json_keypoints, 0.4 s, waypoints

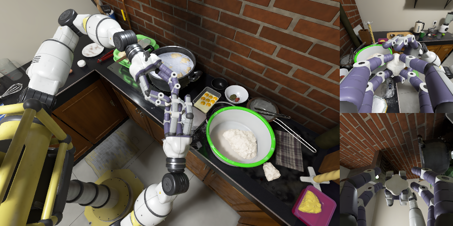R 691 225 299, 17 93 31, -22 34 -91, 100, tips 29 -63 235, 29 63 235, -29 63 235, -29 -63 235. L 659 250 317, 48 -78 -40, -85 -53 0, 18, tips 30 21 235, 29 -22 235, -29 -24 235, -29 23 235. Camera 647 -190 892, 1 53 -85, 99 -12 -7
{"right": {"points": [670.3, 113.0, 261.4, 704.0, 204.5, 353.5, 677.9, 245.8, 243.9], "thumb": [29.5, -62.8, 234.5], "index": [29.5, 62.8, 234.5], "middle": [-29.5, 62.8, 234.5], "ring": [-29.5, -62.5, 234.9]}, "left": {"points": [600.8, 343.1, 365.9, 642.9, 240.0, 317.3, 674.9, 260.0, 317.3], "thumb": [29.6, 20.9, 234.6], "index": [29.5, -22.4, 234.6], "middle": [-29.5, -23.8, 234.7], "ring": [-29.5, 22.9, 234.8]}}

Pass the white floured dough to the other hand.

{"right": {"points": [670.1, 113.2, 261.2, 701.5, 208.6, 342.8, 680.4, 242.0, 254.1], "thumb": [29.5, -50.8, 234.5], "index": [29.5, 50.9, 234.5], "middle": [-29.5, 50.8, 234.5], "ring": [-29.5, -50.5, 234.9]}, "left": {"points": [600.7, 343.3, 366.0, 644.1, 241.0, 317.5, 673.6, 259.4, 317.5], "thumb": [29.6, 19.8, 233.4], "index": [29.5, -20.3, 233.5], "middle": [-29.5, -21.7, 233.8], "ring": [-29.5, 20.9, 233.9]}}
